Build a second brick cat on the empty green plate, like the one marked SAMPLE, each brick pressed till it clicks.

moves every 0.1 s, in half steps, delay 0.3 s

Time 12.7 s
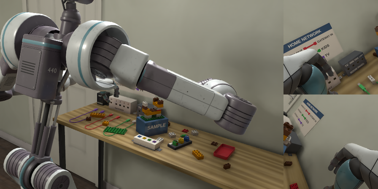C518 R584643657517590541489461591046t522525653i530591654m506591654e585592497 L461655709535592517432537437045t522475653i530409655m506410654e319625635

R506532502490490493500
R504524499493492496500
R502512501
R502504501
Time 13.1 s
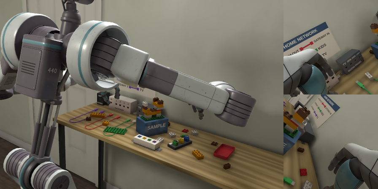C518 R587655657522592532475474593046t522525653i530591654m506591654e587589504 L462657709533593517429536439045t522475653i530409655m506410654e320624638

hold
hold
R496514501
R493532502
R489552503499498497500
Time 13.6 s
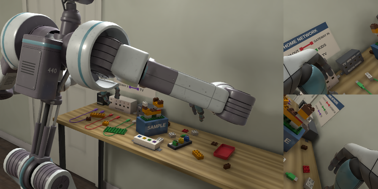C518 R587657657522593530472476593046t522525653i530591654m506591654e587588506 L462657709533593517429536439045t522475653i530409655m506410654e320624638

R488562505
R486562506
R489554503
R491538501500498500500
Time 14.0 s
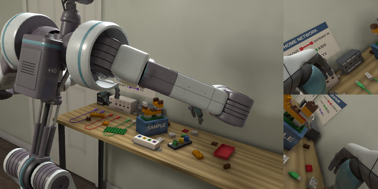C518 R586663658522593530472477593046t522525653i530591654m506591654e586591507 L462657709533593516429536439045t522475653i530409655m506410654e320624638

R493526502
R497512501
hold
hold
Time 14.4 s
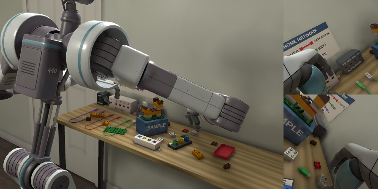C518 R583674658522593530471477593046t522525653i530591654m506591654e584597509 L462657709533593517429536439045t522475653i530409655m506410654e320624638

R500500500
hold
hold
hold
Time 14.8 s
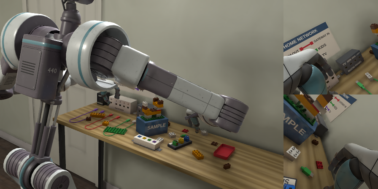C518 R583676659522593530471477593046t522525653i530591654m506591654e583597510 L462657709533593517429536439045t522475653i530409655m506410654e320624638

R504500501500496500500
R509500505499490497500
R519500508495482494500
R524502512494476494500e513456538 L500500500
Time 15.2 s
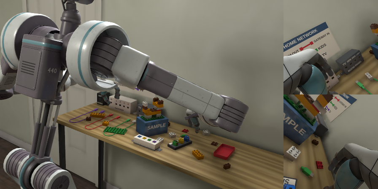C518 R583676659522593530471477593046t522525653i530591654m506591654e583598510 L462657709533593517429536439045t522475653i530409655m506410654e320624638

R529502513494472494500e507470538
R531500516492470491500e499496537
R529504513492466491500e493516536
R529500513492466491500
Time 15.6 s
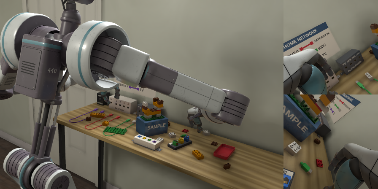C518 R586676660522593530459480589046t522525653i530591654m506591654e586591514 L462657709533593517429536439045t522475653i530409655m506410654e320624638

R529500515492466491500
R529500515492468491500
R527504515492470491500
R525502514494474492500
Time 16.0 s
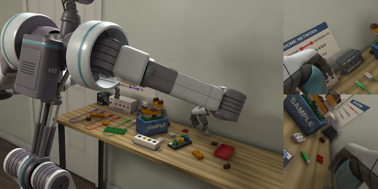C518 R592676663520593531439487578046t522525653i530591654m506591654e585593522 L462657709533593517429536439045t522475653i530409655m506410654e320624638

R522500511494478494500
R519502508495482496500
R513498506497486497500
R510500503497492497500
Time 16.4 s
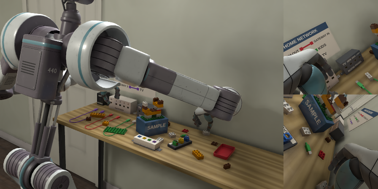C518 R598677666519593531423495563046t522525653i530591654m506591654e582595532 L462657709533593517429536439045t522475653i530409655m506410654e320624638

R503500503499496497500
R502500501
hold
hold
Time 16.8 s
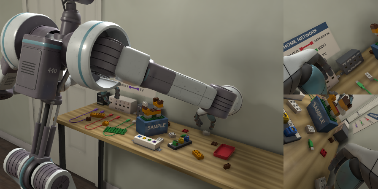C518 R601677667518593531416498555046t522525653i530591654m506591654e580595538 L462657709533593517429536439045t522475653i530409655m506410654e320624638

R491504508
R481508515
R475512519e495500515
R478512516
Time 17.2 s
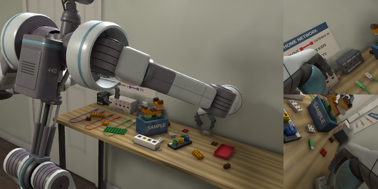C518 R601677667518593531416499554046t522525653i530591654m506591654e580595538 L462657709533593517429536439045t522475653i530409655m506410654e320624638

R486510512
R492516506
R497514501
R499512497
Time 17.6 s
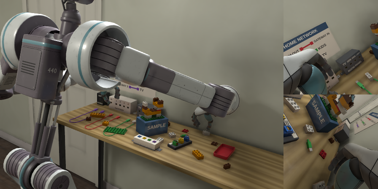C518 R597678671518593531416499554046t522525653i530591654m506591654e579595541 L462657709533593517429536439045t522475653i530409655m506410654e320624638

R493508489
R486504479
R481502473
R480502471t501500500
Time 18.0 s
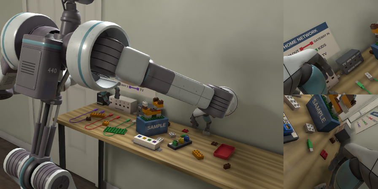C518 R596681671518593531416499554046t521525653i530591654m506591654e578597542 L462657709533593516429536439045t522475653i530409655m506410654e320624638

R480502471
R480502471t501500500
R482502476t502500500e508492473
R485498481
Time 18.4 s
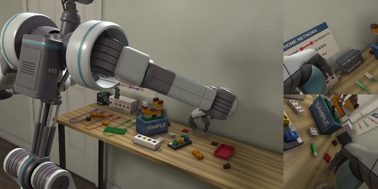C518 R592681666519593531416499554046t520525653i530591654m506591654e580597535 L462657709533593516429536439045t522475653i530409655m506410654e320624638

R493484489
R497472495499502502500
R504470495503512503500
R504482487505524506500t499500500
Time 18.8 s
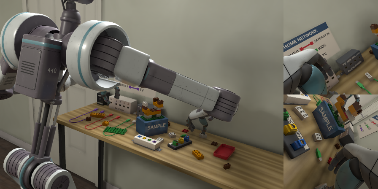C518 R589681661519593531416499554046t521525653i530591654m506591654e582595529 L462657709533593517429536439045t522475653i530409655m506410654e320624638

R507496479506532508500
R508496481508534509500
R508498481508534509500e510486455
R508498481508534507500e511480459
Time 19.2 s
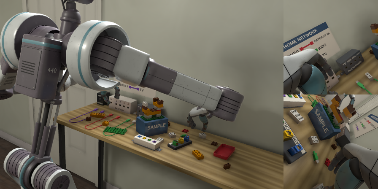C518 R589677659519593530421497561046t522525653i530591654m506591654e584593524 L462657709533593516429536439045t522475653i530409655m506410654e320624638

R505498483508536507500
R506496481508536509500
R506498481508532509500
R505498483508530507500
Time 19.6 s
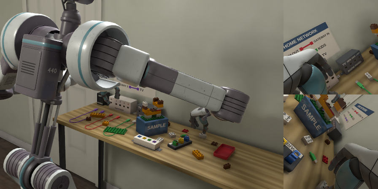C518 R591676655521593529439489579046t521524653i530591654m506591654e586590515 L462657709533593516429536439045t522475653i530409655m506410654e320624638

R504500487506526506500
R501500490505520506500
R502500492503516503500
R504500495502512501500
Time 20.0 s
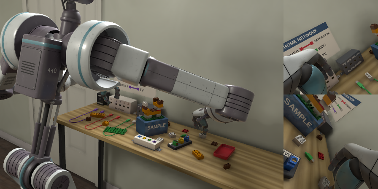C518 R592676652523593529460482590046t521524653i530591654m506591654e587587508 L462657709533593517429536439045t522475653i530409655m506410654e320624638

R501500496502506501500
hold
hold
hold
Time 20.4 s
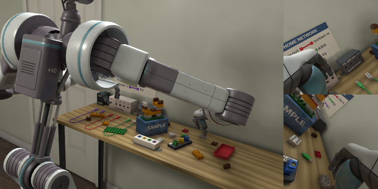C518 R593676650524593528472479594046t521524653i530591654m506591654e586589504 L462657709533593516429536439045t522475653i530409655m506410654e320624638

R502502507494500505500
R505504512489500509500e508474534
R509506519483498514500
R511508524478498518500
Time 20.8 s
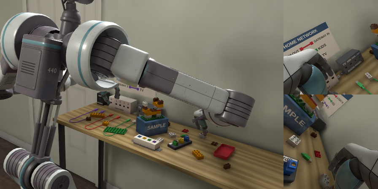C518 R593675650524593529473478594046t521524653i530591654m506591654e586590504 L462657709533593517429536439045t522475653i530409655m506410654e320624638

R510510528474500521500
R511508526474500521500
R508508521479500519500
R507508517483498514500
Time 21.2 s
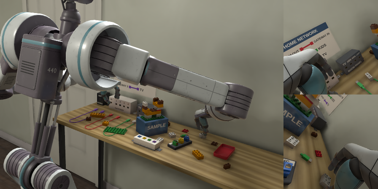C518 R594677653516597518474486596046t521524653i530591654m506591654e587585513 L462657709533593517429536439045t522475653i530409655m506410654e320624637

R505514512489500509500
R501520509494500506500t500501500i500499500m500499500
R501526503t500502500e495508515
R500524500t501506500i500496500m500498500
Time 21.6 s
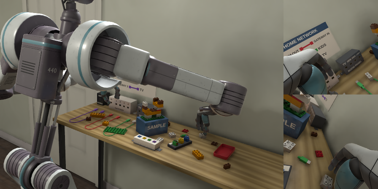C518 R595679657502600503474498597046t521524653i530591654m506591654e586587525 L462657709533593517429536439045t522475653i530409655m506410654e320624638

R501516498t500502500i500498500m500498500
R500508500t500504500i500495500m500495500
Rt500503500i500496500
Rt500504500i500496500m500495500
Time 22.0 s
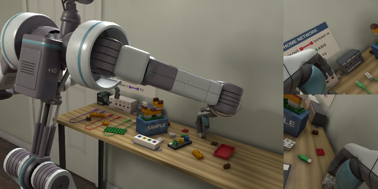C518 R595684658499600500474500597043t521527653i530590654m506590654e584589530 L462657709533593516429536439045t522475653i530409655m506410654e320624638

Rt500504500i500496500m500495500
Rt500504500i500496500m500495500
Rt500504500i500495500m500495500
Rt500502500i500499500m500499500
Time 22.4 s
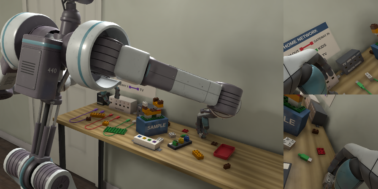C518 R595685658500600500474500597033t522531653i530585654m506585654e584590530 L462657709533593517429536439045t522475653i530409655m506410654e320624638

Rt500507498i500496499m500499499
Rt501513497i500493498m500497499
R500498500t501514496m500496498
R500484500t501514496i500491497m500494498
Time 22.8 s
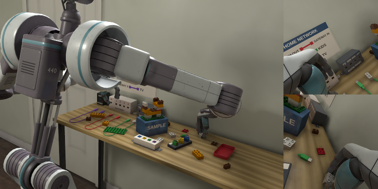C518 R595685658500600500474500597029t522532654i530582655m506581655e584590530 L462657709533593517429536439045t522475653i530409655m506410654e320624638

R494466498t501514497
R471454491500504500500
R447450481500506500500i500491498
R426446475500508500500
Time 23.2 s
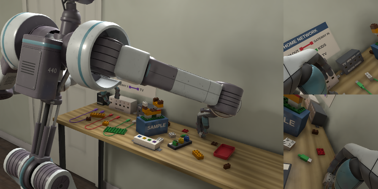C518 R595683658500600500474500597027t522534653i530581654m506581654e584589529 L462657709533593516429536439045t522475653i530409655m506410654e320624638

R415442471500510500500e518452457
R408442471499510502500
R408442471499510502500
R409446470499510502500
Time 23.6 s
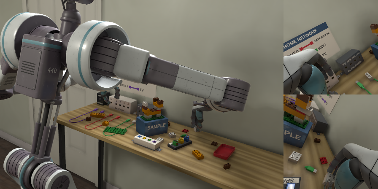C518 R584672654500600500479500598027t522534653i530581654m506581654e588583522 L462657709533593516429536439045t522475653i530409655m506410654e320624638

R409442470499510502500
R411442470499510502500
R408442471499510502500e503484482
R411442470499510502500
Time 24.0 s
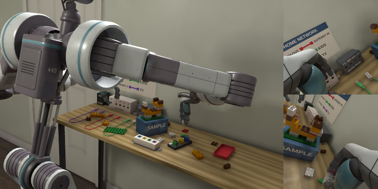C518 R565660647500600501486499599027t522534653i530581654m506581654e590575514 L462657709533593516429536439045t522475653i530409655m506410654e320624637

R409442470497510501500
R408444471497510501500
R407446475500510500500
R404452478500510500500e500498525
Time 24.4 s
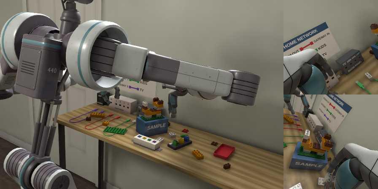C518 R546648641500600501494499600027t522534653i530581654m506581654e591573509 L462657709533593517429536439045t522475653i530409655m506410654e320624637

R397462481499510502500e499502544
R392472489499510502500e496512561
R390482495498512499500e490524579
R389488501498512499500e481530595
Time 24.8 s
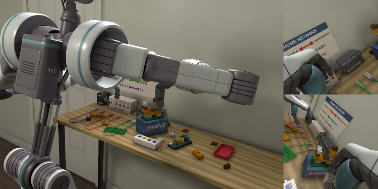C518 R526637635500600501502499600027t522534653i530581654m506581654e591572511 L462657709533593517429536439045t522475653i530409655m506410654e320624637

R387498505500512500500e474534603
R389506507500512500500e465540613
R391510512500512500500e457544617
R402530524500512500500e448550612
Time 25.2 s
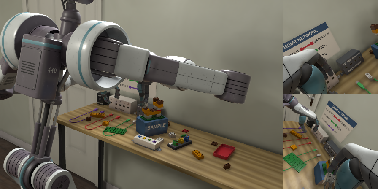C518 R504633634500600501510499599027t522534653i530581654m506581654e589576526 L462657709533593517429536439045t522475653i530409655m506410654e320624638

R419554538500510500500e445556596
R449574549e453554565
R475588555500502500500e461552538
R495592557e469544520
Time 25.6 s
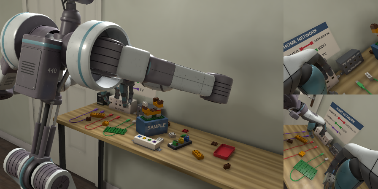C518 R483638638500600501519499598027t522534653i530581654m506581654e580586549 L462657709533593517429536439045t522475653i530409655m506410654e320624638

R503594558e473542513
R506592556e476538511
R504586554e476536511
R507572546e478530510
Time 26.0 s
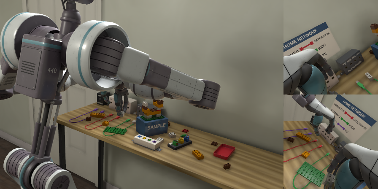C518 R477655649500600500521500598027t522534653i530581654m506581654e571596560 L462657709533593517429536439045t522475653i530409655m506410654e320624638

R506558535e481526507
R505542525e486520504
R505528516e491512501
R503514509
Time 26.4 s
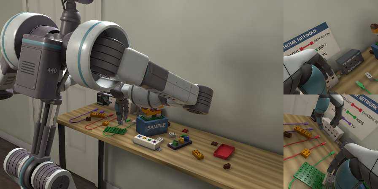C518 R477672660500600500521500598027t522534653i530581654m506581654e566603563 L462657709533593517429536439045t522475653i530409655m506410654e320624638

hold
hold
hold
R496508499
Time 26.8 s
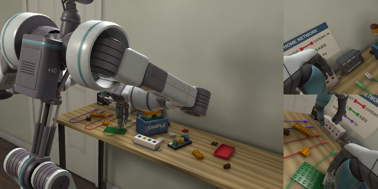C518 R478677663500600501521499598027t522534653i530581654m506581654e563606564 L462657709533593517429536439045t522475653i530409655m506410654e320624638

R492516498498502499500
R491520495
R493516496
R497514497
R500510500
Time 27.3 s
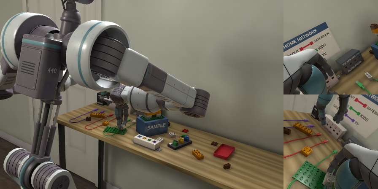C518 R477679662500600500522500598027t522534653i530581654m506581654e563607564 L462657709533593516429536439045t522475653i530409655m506410654e320624638

R502506501
R500506500
R500504500
hold
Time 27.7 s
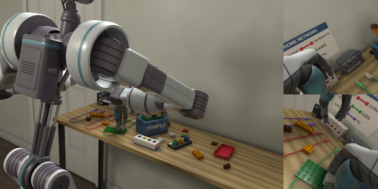C518 R476682662500600500522500598027t522534653i530581654m506581654e561609564 L462657709533593517429536439045t522475653i530409655m506410654e320624638

hold
R500506500t501519495i499488497m500493498
R500510500t501521494i499487496
R501514498502500501500
R503520499503500503500t502521494
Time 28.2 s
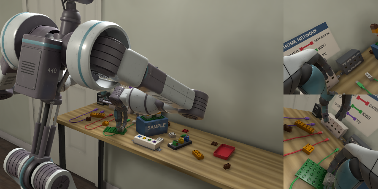C518 R476682662500600500522500598027t522534653i530581654m506581654e561609564 L462657709533593517429536439045t522475653i530409655m506410654e320624638

R503522497503500505500e504508487
R503520497503500505500e504506487
R503522499501500504500e501508490
Re500508494
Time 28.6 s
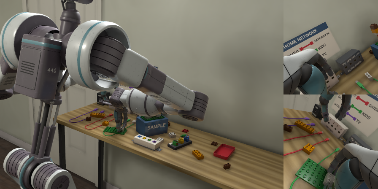C518 R476683662499600502522498598026t521534653i529580654m506580654e561610563 L461657708533593517429536439045t522475653i530409655m506410654e320624637

hold
hold
Rt501516496i500490497m500495498
Rt500505499i500497499m500498499
